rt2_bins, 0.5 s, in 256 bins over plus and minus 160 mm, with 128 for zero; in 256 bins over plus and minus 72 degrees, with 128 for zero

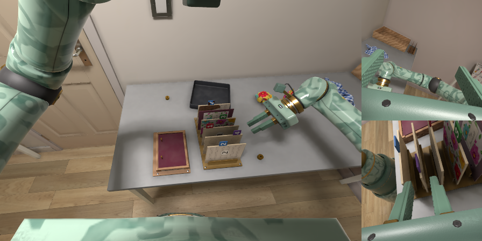R 425 -268 148, -20 74 -64, 97 8 -21, 26. L 354 -117 575, 15 -99 -7, -96 -16 23, 110. Base. Head 0 54. Camera 129 0 594, 59 0 -81, 0 -100 0

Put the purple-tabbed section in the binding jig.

0 119 156 99 127 128 129 200 128 128 128 128 128 128 0 128 128 128 128 128
